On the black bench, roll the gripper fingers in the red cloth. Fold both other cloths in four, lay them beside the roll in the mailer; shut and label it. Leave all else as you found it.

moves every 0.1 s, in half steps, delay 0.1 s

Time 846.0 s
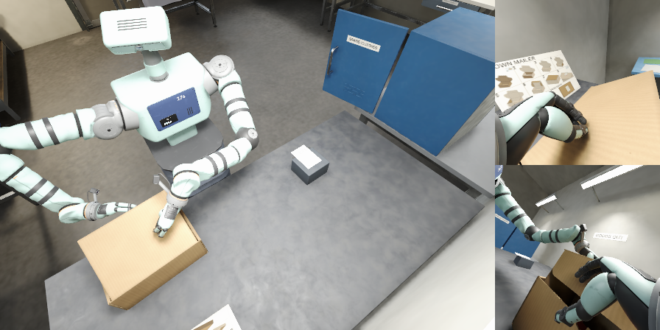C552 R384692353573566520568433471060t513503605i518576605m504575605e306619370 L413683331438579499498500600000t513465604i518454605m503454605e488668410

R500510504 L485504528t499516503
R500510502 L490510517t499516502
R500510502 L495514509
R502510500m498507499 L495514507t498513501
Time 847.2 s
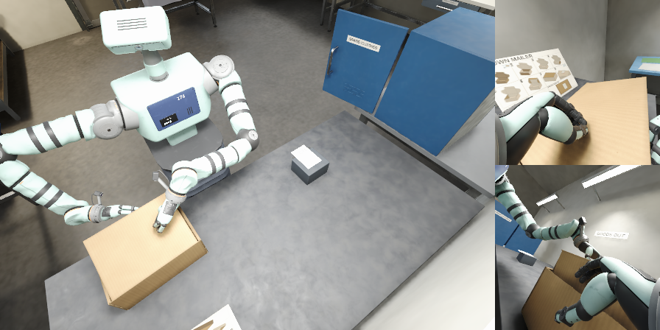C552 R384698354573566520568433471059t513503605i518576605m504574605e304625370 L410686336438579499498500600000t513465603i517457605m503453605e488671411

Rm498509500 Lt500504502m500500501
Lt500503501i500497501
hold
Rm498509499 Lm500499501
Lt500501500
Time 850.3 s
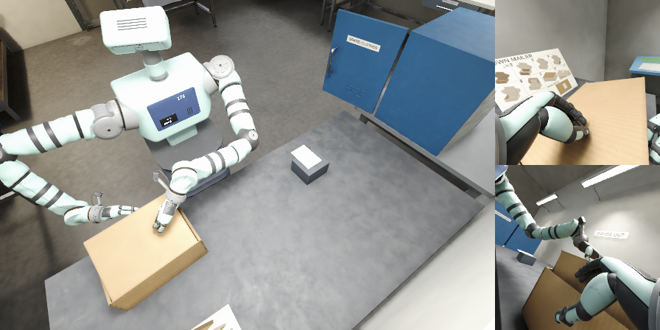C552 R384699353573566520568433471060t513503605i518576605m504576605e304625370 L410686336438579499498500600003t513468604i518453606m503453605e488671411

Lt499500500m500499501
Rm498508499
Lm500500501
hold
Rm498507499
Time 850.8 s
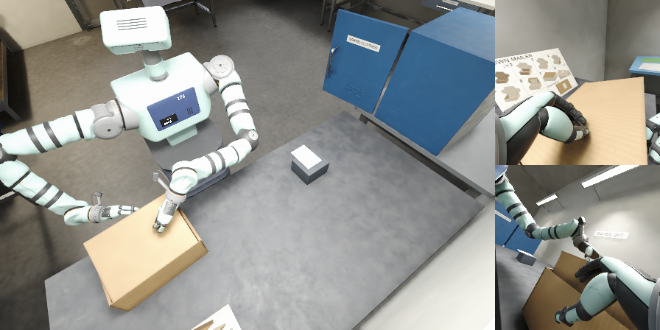C552 R384698353573566520568433471060t513503605i518576605m503576605e304625370 L411686336438579499498500600002t512468604i518453606m504453605e488671411

hold
hold
Lm500501501
Rm499507500
hold
hold
hold
Rm499506500
hold
hold
hold
Lm500501500
Rm498506499
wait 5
Rm499507500 Lm499502500
hold
Rm499508500
Lm500502500
hold
hold
Rm498507499
hold
hold
hold
hold
Lm501502500
hold
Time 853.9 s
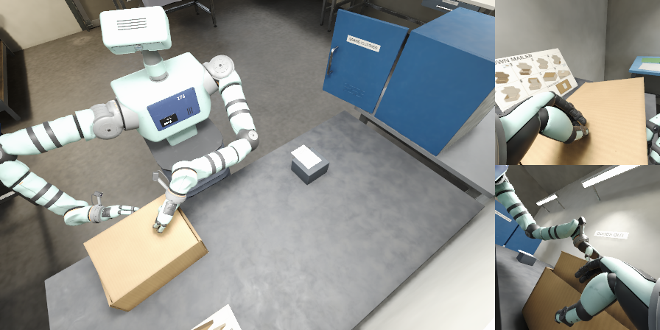C552 R384698353573566520568433471059t513503605i518576605m503575605e304625370 L411686336438579499498500600002t512468604i518453606m504453605e488671411

R500496502 L497504506
R496494502 L497504506m500502500
R490494501 L495506505
R484494502 L495508505
R482492502 L495510507
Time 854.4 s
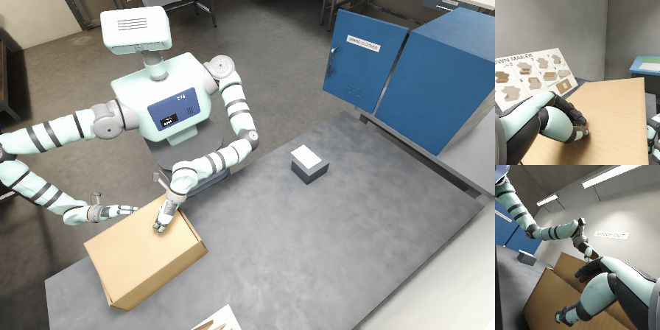C552 R382698354573566520569433471060t513503605i518576605m503576605e304623370 L410687336438579499498500600002t512468604i518453606m504453606e488671411

R480490502 L495510507m499502499
R477490503 L497508506
R475488505m500499500 L499508506
R475486505m501495500 L499508506
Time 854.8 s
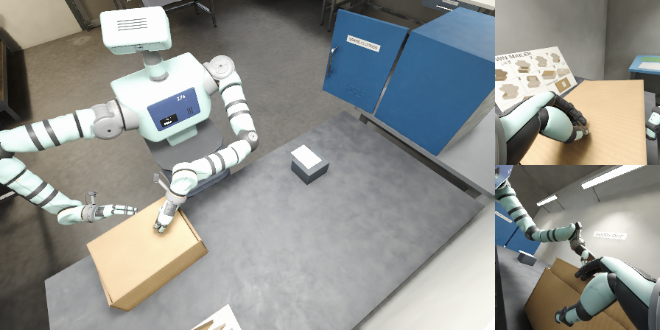C552 R378697354573566520568433471063t513503605i518576605m502582605e305621371 L410689336438578499498500600001t512468604i518453606m503455605e488672412

R477484505m502494500 L499508506
R481486506 L501508506
R485486506 L502508504
R489488505 L500506504m501500500
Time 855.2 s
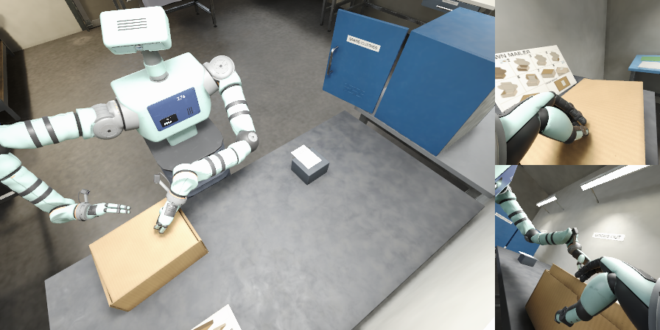C552 R372694354573566520568433471060t513503605i518576605m504577605e306615372 L410691337438578499498500600001t512468604i518453606m503455605e488674413

R494492503 L500506504
L500506504m501499501
L500508504m500498501
L500508504
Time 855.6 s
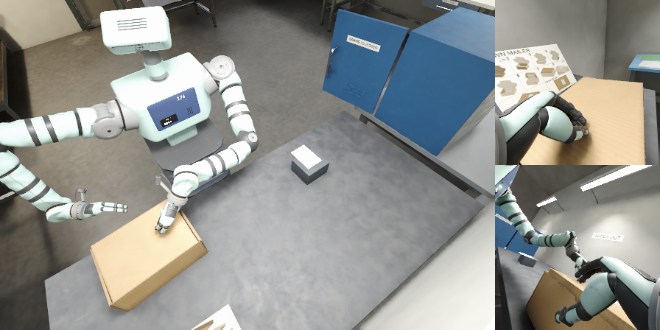C552 R371693354573566520568433471060t513503605i518576605m504576605e306614372 L410693337438579499498500600001t512468604i518453606m504455604e488675413

L500506504
L500506502m499497501
L500506502
hold
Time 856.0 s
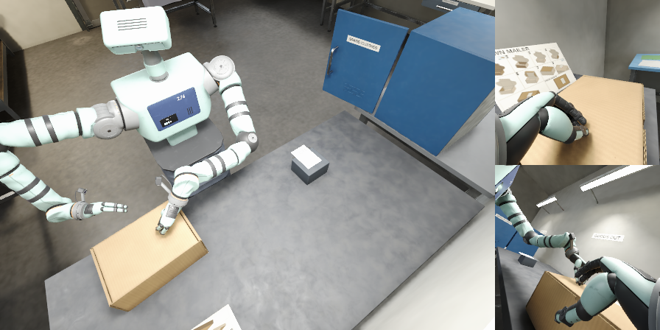C552 R371693354573566520568433471060t513503605i518576605m504576605e306614372 L409695337438578499498500600001t512468604i518453606m504455604e487676414

L500500502m500497502
hold
Lm500497502
Lm500496502
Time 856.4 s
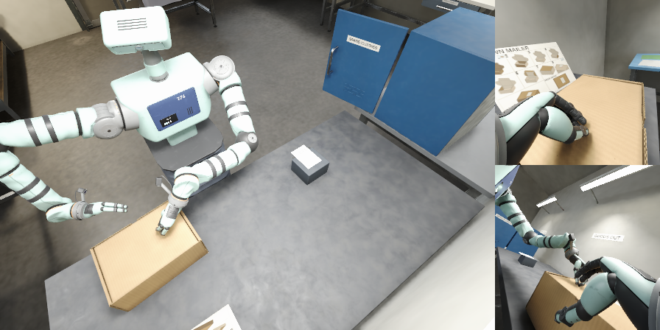C552 R371693354573566520568433471060t513503605i518576605m504576605e306614372 L409695337438579499498500600002t512468604i518453606m504454605e487676414

hold
hold
Lm500495503
hold
hold
hold
Lm499497501
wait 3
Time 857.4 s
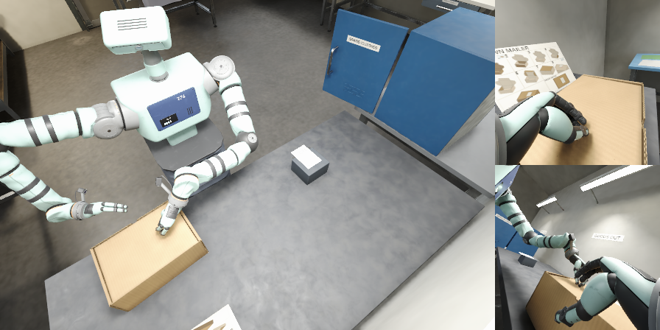C552 R371693354573566520568433471060t513503605i518576605m504576605e306614372 L409695337438578499498500600002t512468604i518453606m503453606e487676414

hold
hold
hold
Lm500498501
hold
hold
hold
Lm500498500
hold
hold
Lm500499501
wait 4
Lm500499500
Lm500500501
Lm500500501
Lm500501500
hold
Lm500500499
L500494504
L502486504t500501500m500499500
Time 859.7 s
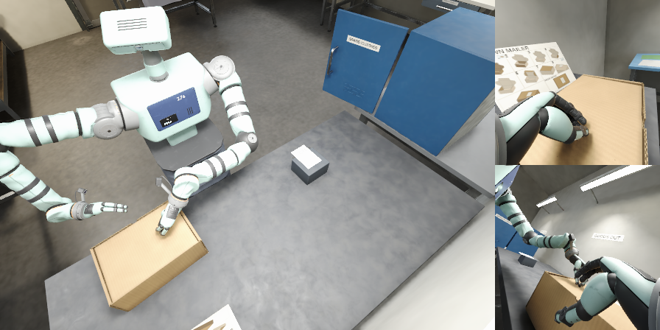C552 R371693354573566520568433471060t513503605i518576605m504576605e306614372 L409695337438579499498500600002t512468604i518453606m504453605e487676414

L502478502
L502476504t500502500i500498500m500498500
L503474506
L505472507t500504500i500495500m500496500
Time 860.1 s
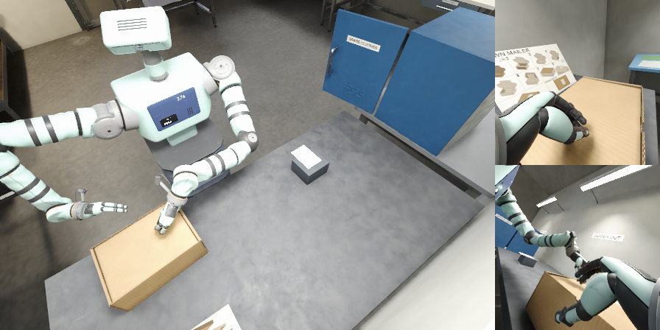C552 R371693354573566520568433471060t513503605i518576605m504576605e306614372 L409692337438579499498500600004t512469604i518452605m504452605e488674413

L507472509
L509472511t500504500i500496500m500496500
L509472511t501504500i500496500m500496500
L509476509t501504500i500496500m500496500
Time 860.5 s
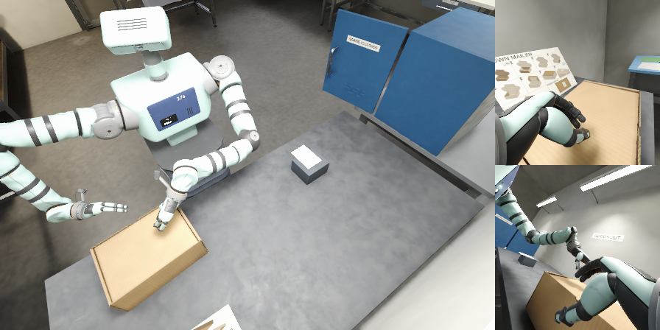C552 R371693354573566520568433471060t513503605i518576605m504576605e306614372 L411687339438579499498500600011t512473604i518448605m503449605e490672413

L507482507
L503488506t500502500
hold
hold
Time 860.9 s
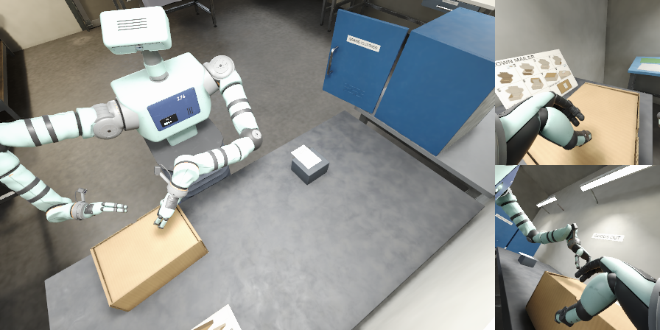C552 R371693354573566520568433471060t513503605i518576605m504576605e306614372 L412683340438578499498500600019t513476604i518444605m503445605e491671412

hold
L502496502
L508496497496498500500
L520492488488496501500
L534488482480496502500
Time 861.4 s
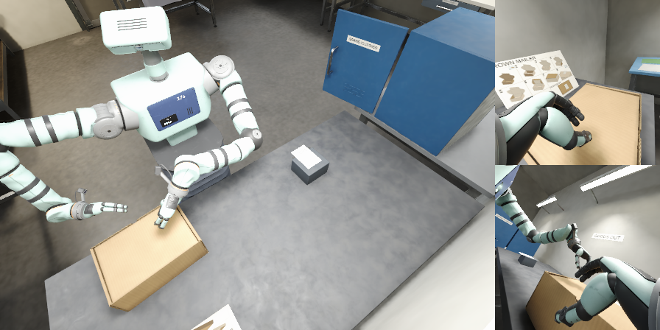C552 R371693354573566520568433471060t513503605i518576605m504576605e306614372 L414682338438578495497504600020t513477604i518444605m503445605e492671413

L553486474474494501500
L570482468464490500500
L586478468454488495500
L604476472447488490500
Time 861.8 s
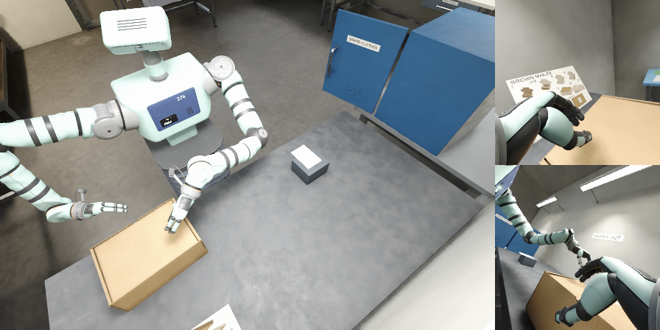C552 R371693354573566520568433471060t513503605i518576605m504576605e306614372 L429679330441575471491530595020t513477604i518444605m503445605e499676419

L619474480440486483500
L632472493435484472500
L638472512430484460500
L639474534428486447500
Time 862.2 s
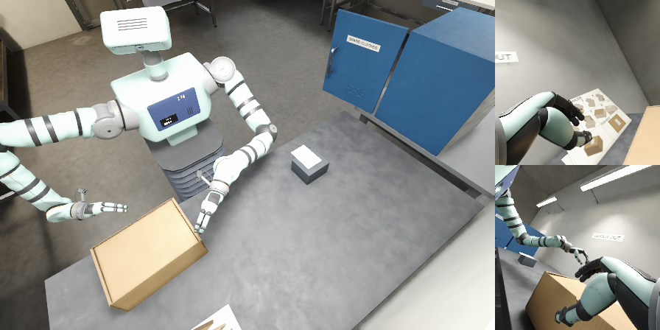C552 R371693354573566520568433471060t513503605i518576605m504576605e306614372 L454674327457564437492567574020t513477604i518444605m503445605e507682430

L638480557428488431500
L642490577430488411500
L650504598434486390500
L658520615443484370500
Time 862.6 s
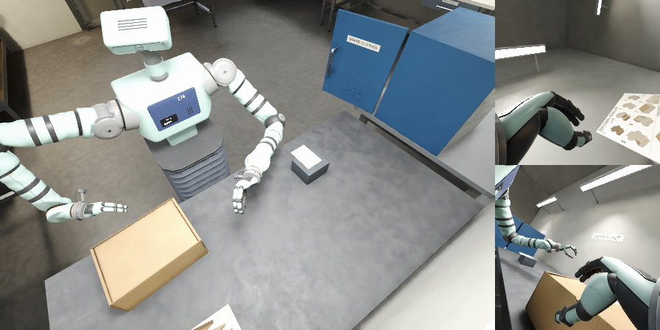C552 R371693354573566520568433471060t513503605i518576605m504576605e306614372 L486670340495536407537587531020t513477604i518444605m503445605e517689452

L663532624452482361500
L658534629462484361500
L650528632472490366500
L635516635479496371500
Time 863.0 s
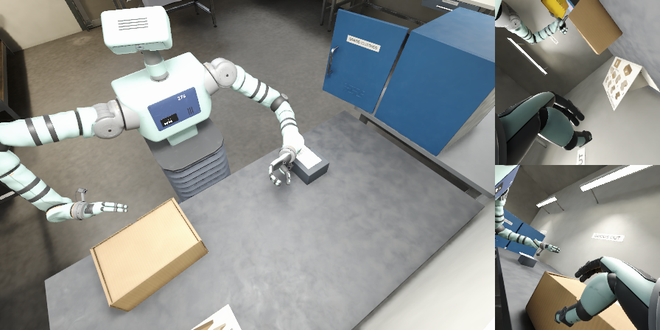C552 R371693355573566520568433471060t513503605i518576605m504576605e306615372 L521675367521491403596519519020t513477604i518444605m503445605e524687483

L619506637484504377500e515440596
L601496637489512386500e510436584
L581486632494520395500e505432575
L562476626497528405500e505430561
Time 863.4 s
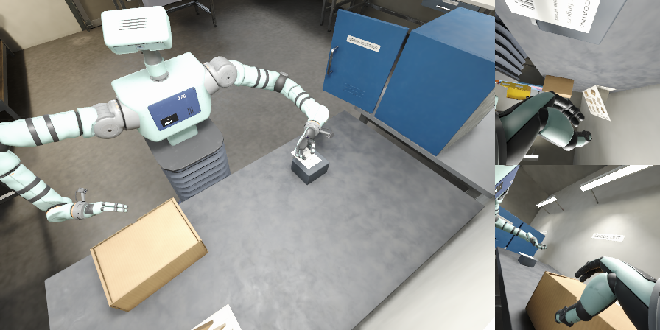C552 R371693355573566520568433471060t513503605i518576605m504576605e306615372 L547675401491472404570430514020t513477604i518444605m503445605e527670509

L546470618500534417500e502430551
L534464607502536428500e501432540
L525460594503536438500e500434532
L515458580504536450500e501440522
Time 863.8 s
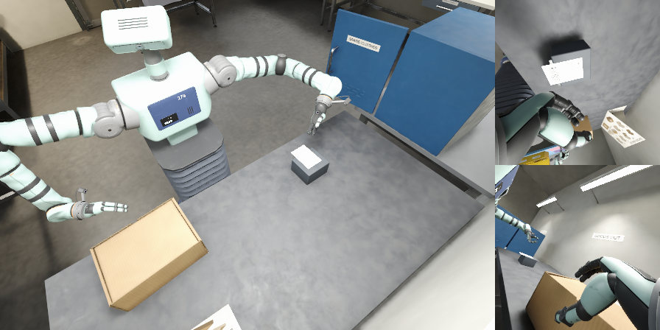C552 R371693355573566520568433471060t513503605i518576605m504576605e306615372 L553669425455489411523403500020t513477604i518444605m503445605e527655518

L508458567505534460500e500446516
L506462555504530468500e501456508
L501466542503526476500
L498472532502520482500
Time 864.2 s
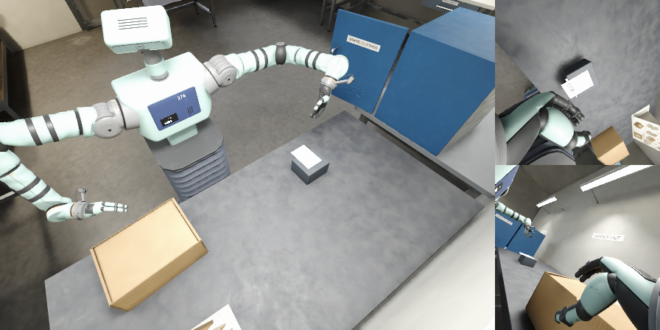C552 R371693355573566520568433471060t513503605i518576605m504576605e306615372 L554662438436506423498400494020t513477604i518444605m503445605e527645521

L497480522501514488500
L499486512501508494500
hold
hold
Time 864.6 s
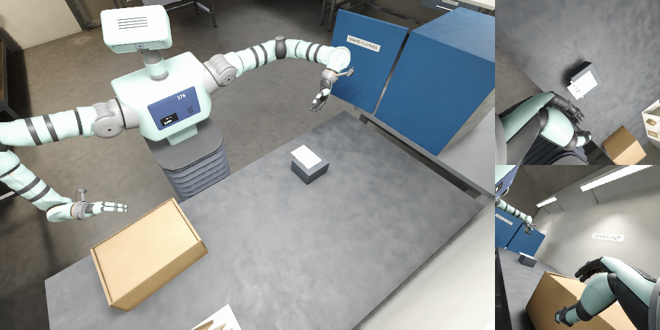C552 R371693355573566520568433471060t513503605i518576605m504576605e306615372 L554660441432510428491401494020t513477604i518444605m503445605e527641521

hold
hold
hold
L496498500
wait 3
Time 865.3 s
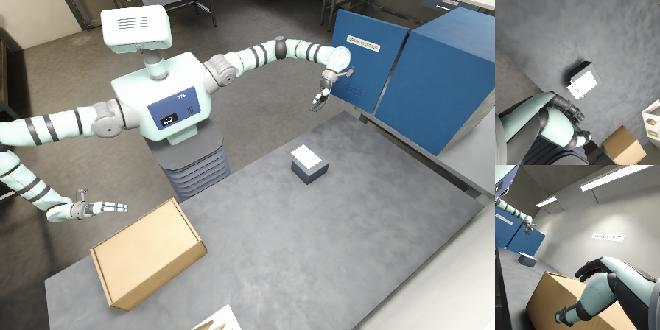C552 R371693355573566520568433471060t513503605i518576605m504576605e306615372 L554660441431510428492401494020t513477604i518444605m503445605e527641521

L500508502t500501500m500499500
L500524502t500502500i500498500m500498500
L502548504498498500500e496536504
L504568504498496500500t500502500i500498500m500498500
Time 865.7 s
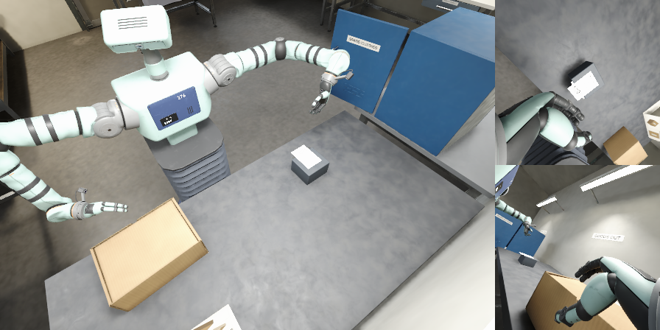C552 R371693355573566520568433471060t513503605i518576605m504576605e306615372 L554666441432510427492400494022t513478604i518443605m503443605e527645522

L504580504500496500500t500503500i500498500m500498500
L504582504500496500500i500498500m500498500
L504582504500496500500t500503500i500497500m500497500
L504582504500496500500
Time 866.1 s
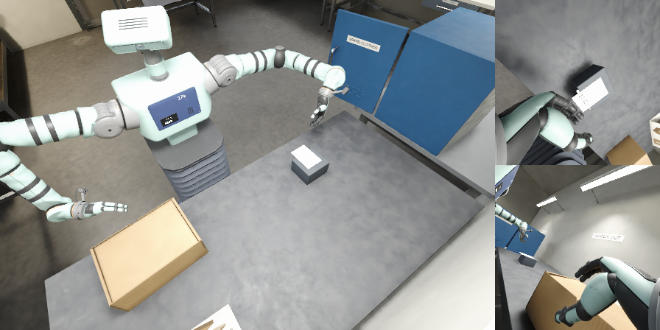C552 R371693355573566520568433471060t513503605i518576605m504576605e306615372 L555685442434509426493400495027t513481604i518441606m503441605e525655522

L502576502500496500500t500503500i500498500m500498500
L502566502500496500500t500502500
L500556500m500499500
L498548500
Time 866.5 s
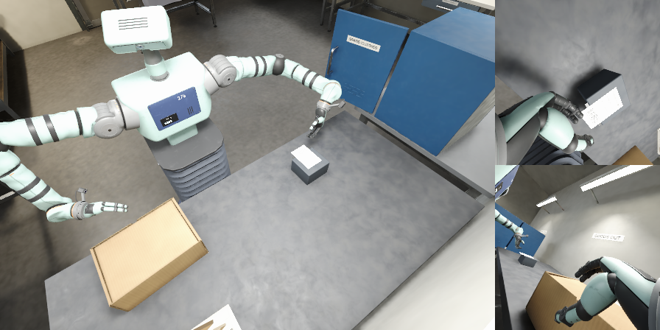C552 R371693355573566520568433471060t513503605i518576605m504576605e306615372 L556701442435508424493400495031t512483604i518439606m503439605e524662520

L496540500
L496536500
L496526500
L498514500
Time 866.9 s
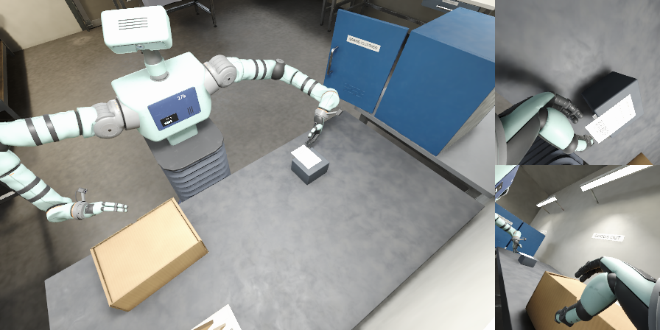C552 R371693355573566520568433471060t513503605i518576605m504576605e306615372 L555709441435508424493400495032t512483604i518439606m503438605e524666518

L500504500
hold
hold
L496498498m500501500
L493498495t500498500i500502500m500502500
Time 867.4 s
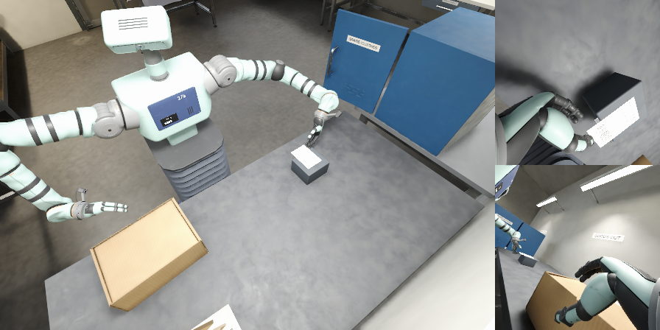C552 R371693355573566520568433471060t513503605i518576605m504576605e306615372 L555710441435508424493400495032t512483604i518439606m503438605e524667518

L487498488t501495499i500504499e494510501
L484498484t500498500i500503500m500502500e494514499
L482498482t500496499i500503499
L484498482t501489498i500507499m500504499
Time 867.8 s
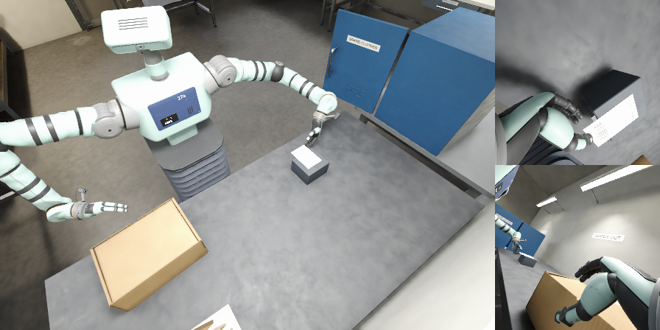C552 R371693355573566520568433471060t513503605i518576605m504576605e306615372 L552710438435508424493400495026t513480604i518442605m503440605e523669518

L482498482t500498500i500502500m500503500
L484500484t500495499i500504499m500503499
L487498488t499503502i500498501m500501501
L491498493t500497500i500502500m500501500
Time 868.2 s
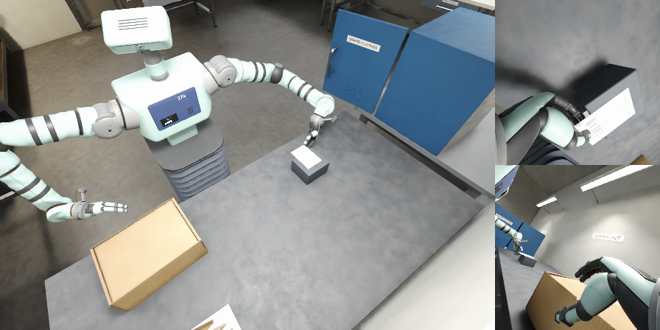C552 R371693355573566520568433471060t513503605i518576605m504576605e306615372 L549711434435508424493400495017t513475603i518446604m503444605e522671517

Lt501489497i500507498m500504499
Lt500502500i500499500m500501500
hold
Lm500498501
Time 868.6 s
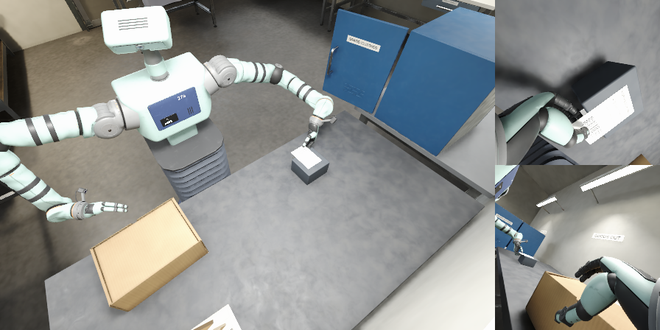C552 R371693355573566520568433471060t513503605i518576605m504576605e306615372 L548711433435508424493400495011t513471603i518448604m503446605e522671517

Lt500501501i500500501m500502500
Lt500497501i500503501m500505500
Lt500496500i500504500
Lt500495500i500506500m500505500
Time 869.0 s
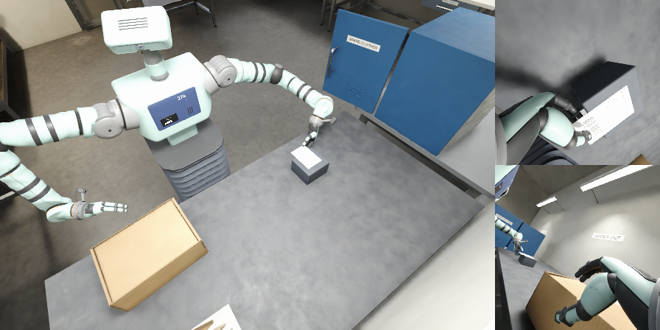C552 R371693355573566520568433471060t513503605i518576605m504576605e306615372 L548711433435508424493400495015t513474605i518447606m503448605e522671517

Lt500495500i500506500m500505500
Li500505500m500505500
Lt500496500i500506500m500505500
Lt500495500i500506500m500505500
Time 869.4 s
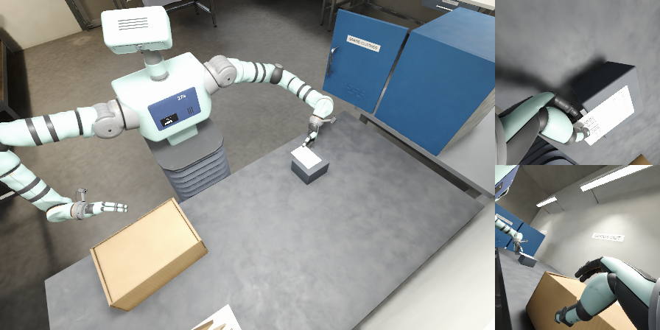C552 R371693355573566520568433471060t513503605i518576605m504576605e306615372 L548711433435508424493400495004t513469605i518453606m503454605e522671517

Lt500495500m500504500
Lt500495500
Lt500494498i499506498m500502499
Lt501488495i499510496m500503498
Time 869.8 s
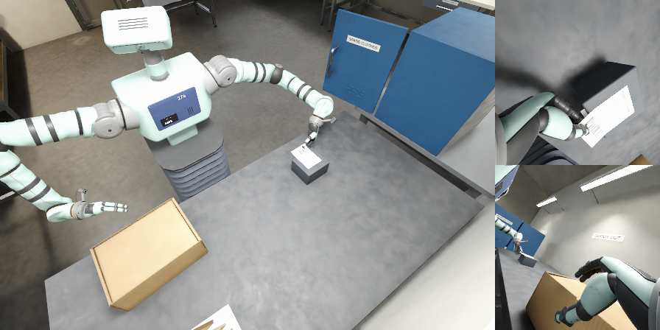C552 R371693355573566520568433471060t513503605i518576605m504576605e306615372 L548711433435508424493400495000t513467605i518456606m503457606e522671517

Lt502483491i499513494m501505496
Lt501487494i499510495m500504497
L500494500t501484493i498512495m500506497
L502492496t501482493m500507497
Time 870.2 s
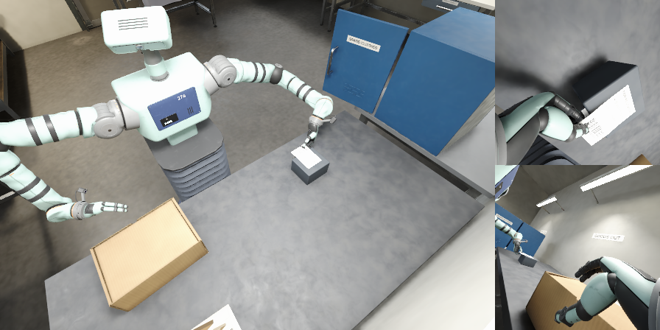C552 R371693355573566520568433471060t513503605i518576605m504576605e306615372 L548711434435508424493400495000t513466604i520459605m503457605e522671517

L502490498t501485495i497509497m501506498
L502484496t502482493i496509496m501506497
L502484496t501484494i496508496m501506497
L500484498t502485494i499510496
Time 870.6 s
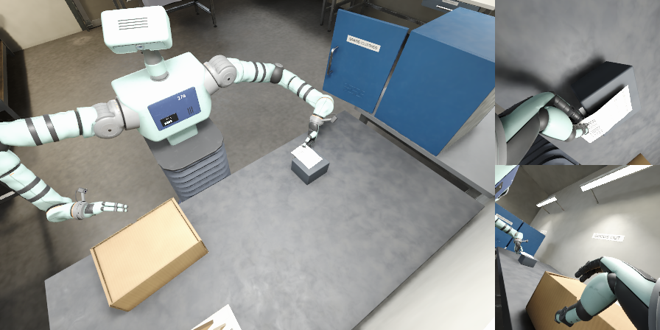C552 R371693355573566520568433471060t513503605i518576605m504576605e306615372 L549709433435509424493400495000t512466604i517458605m503457605e523670517

L500484500
L500482500
L500482498
L500484498
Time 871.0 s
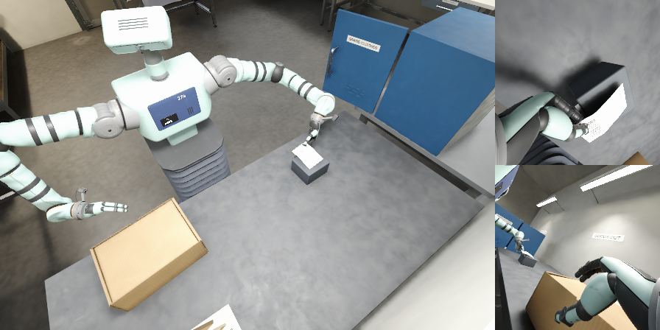C552 R371693355573566520568433471060t513503605i518576605m504576605e306615372 L549706432436508424493400495000t513466604i519459605m504457605e523668517

L500484498
L500484500
L502484500
L502484500
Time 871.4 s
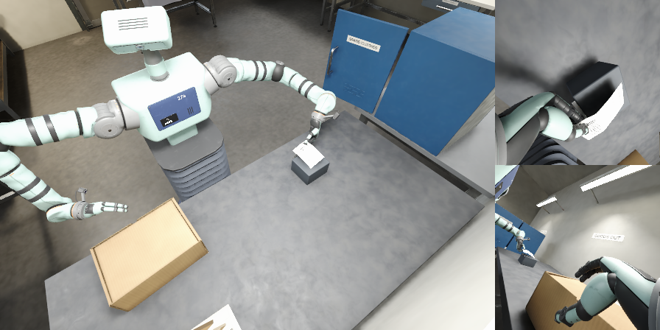C552 R371693355573566520568433471060t513503605i518576605m504576605e306615372 L549703432435509424493400495000t513466604i519459605m504457605e524667517

L500486500
hold
L500494500
L500496500
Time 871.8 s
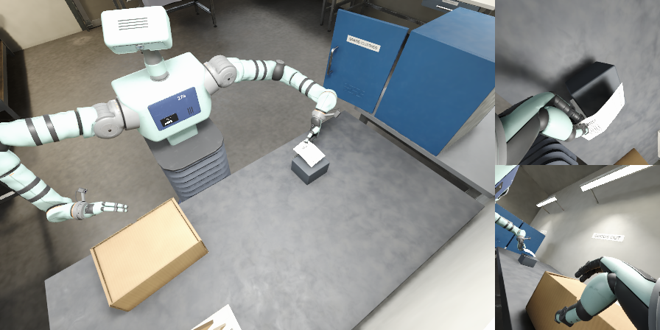C552 R371693355573566520568433471060t513503605i518576605m504576605e306615372 L550701431435508424493400495000t513466604i519459605m504457605e524666517

hold
Lt503484494
R498496500 L498496502
R496496498t500502500i500497501m500498501 L496490500
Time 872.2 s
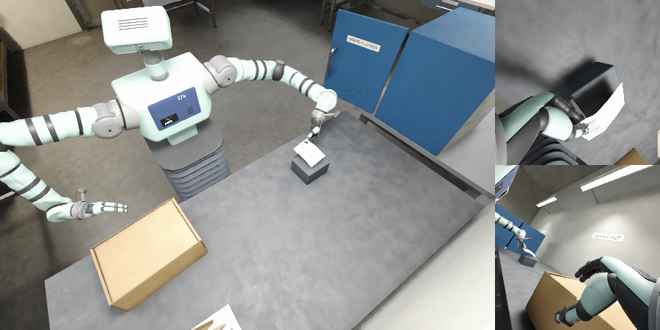C552 R371693355573566520568433471060t513503605i518576605m504576605e306615372 L550701431435508424493400495000t513466605i519459605m504457605e524666517

R495494493500498500500t500500499i500499500 L496480498
R490488485498496502500t500501500i500497500m500499500 L493466495
R487484476498496504500t500507500i500494500m500497500 L489454495
R485484474497496506500t500501500i500500501m500499500 L487450492e502490504
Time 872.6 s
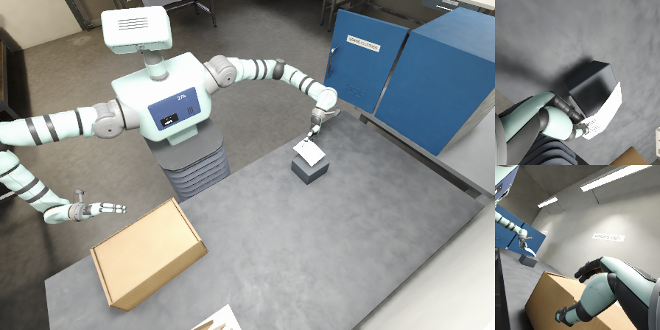C552 R369692352572567521570434473057t513504605i518573605m504575605e307613372 L549696430436509424493400495000t513466605i519459605m504457605e525664518

R485484474495496505500t500501500i500501500m500499500 L485450488
R485482474496496504500 L478452483
R485482472498496504500i500500499m500499500 L471458476
R485484472498496504500t500504500i500499500m500498500 L458466463500500504500
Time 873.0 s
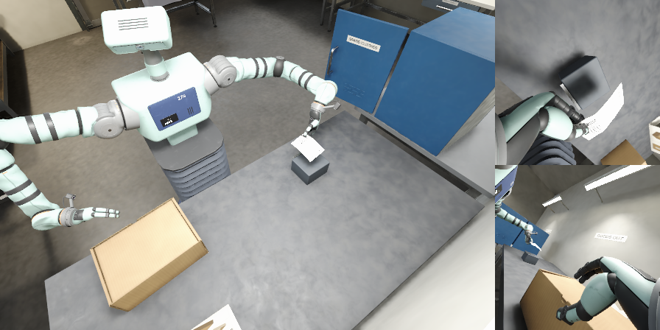C552 R367689346569569521573435476054t513506605i518573605m504573605e308611372 L545687428436509424493400495000t513466605i519459605m504457605e525662518

R487484472496498504500t500501500 L445472451502500504500
R489484473495496505500t500504500i500496500 L438476444504500504500t503483493
R491484473497496506500t499500500i500498500m500499500 L437482440504500504500t504481492i497511495m500507496
R493486471496496504500t500504500i500497500m500498500 L437484440502498504500t504479491i497512495m500508496e511524459
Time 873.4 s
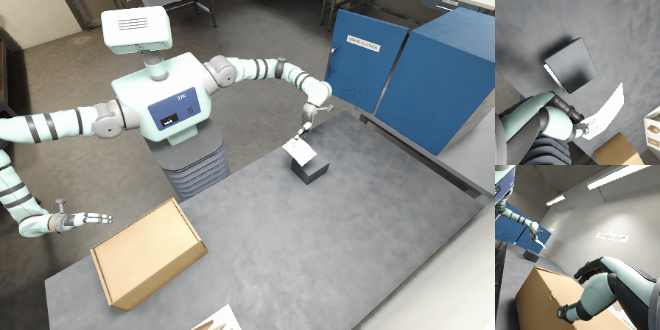C552 R364686339565573522576438481050t513509605i518570605m504572605e308611372 L533680415436508424496400493000t513466605i519459605m504457605e528664512

R495486471495496505500t500499500i500499500m499500500 L435482440501498506500t504478490e509528455
R499488476495494507500t500504500i500497500m500499500 L434484442501500506500m501508496e512522449
R501488476493492507500t500499500i500499500 L434484442504500504500e515516445
R503488476493492507500t500504500i500497500m500498500 L435482440504498504500e513518439
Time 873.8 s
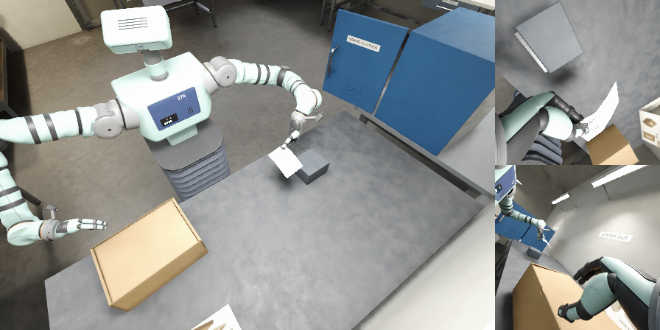C552 R363684333560577522580441487046t513510605i518568605m503571605e308612371 L518677401436507424500400491000t513466605i518458605m504458605e531669501

R503490476495494507500t500500499i501500500m500497500 L435482440502498504500e510520433
R505490474493494507500t500503500i500498500m500499500 L434484442502500504500e506518430
R509490475493492509500t500500499i500500501m500498500 L434486444504500504500e505516426
R509492475493492509500t500500501i499500500 L432486446504498504500
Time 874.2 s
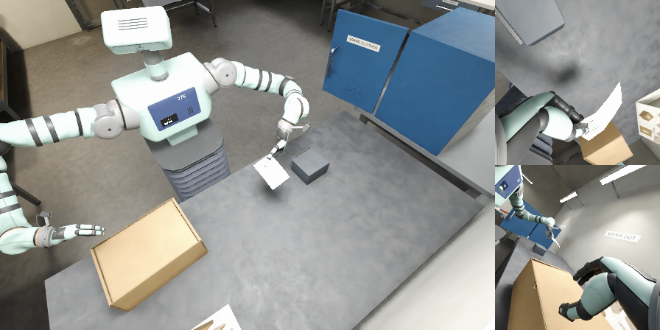C552 R364682326554581522584445494043t513512604i518567605m503568605e307615370 L504674388436507424503401489000t513466605i518458605m505458605e533672486

R509492475493494507500t500501500i500499500m500498500 L430486447502498504500
R509490475493494507500t500501500 L429486449502498504500
R511490475493492509500m500498500 L429490453504500504500
R511492475493492509500t500504500i500497500 L430492460502500504500
